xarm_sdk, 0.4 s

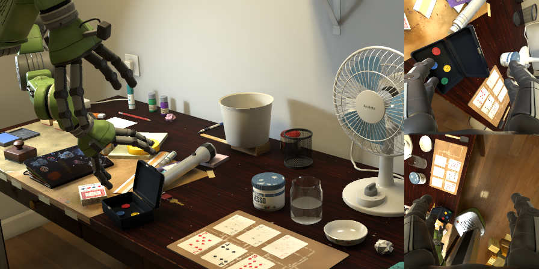R 428 -518 416, 29 9 -95, -43 -87 -22, 126, tips 18 -74 147, 18 74 147, -18 74 147, -18 -74 147. L 397 -144 144, 55 34 -76, 80 2 59, 124, tips 18 70 147, 18 -70 147, -18 -70 147, -18 70 147. Camera 657 -1583 731, -5 94 -34, 100 3 -6
right.set_servo_cartesian([428.0, -518.2, 416.4, -167.2, -12.7, -29.3])
right.set_gripper_position(850)
right.move_thumb(18.4, -73.8, 146.7)
right.move_index(18.4, 73.7, 146.7)
right.move_middle(-18.4, 73.7, 146.7)
right.move_ring(-18.4, -73.6, 146.7)
left.set_servo_cartesian([397.3, -143.5, 144.4, 142.0, -15.3, 103.2])
left.set_gripper_position(838)
left.move_thumb(18.4, 70.5, 147.3)
left.move_index(18.4, -69.8, 146.7)
left.move_middle(-18.4, -69.8, 146.9)
left.move_ring(-18.4, 69.8, 146.7)

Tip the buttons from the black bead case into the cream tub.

right.set_servo_cartesian([427.9, -518.3, 416.4, -167.2, -12.7, -29.2])
left.set_servo_cartesian([365.4, -165.9, 144.3, 147.6, -23.7, 87.6])
left.set_gripper_position(850)
left.move_thumb(18.4, 73.8, 146.3)
left.move_index(18.4, -73.6, 146.0)
left.move_middle(-18.4, -74.1, 146.1)
left.move_ring(-18.4, 73.6, 146.0)
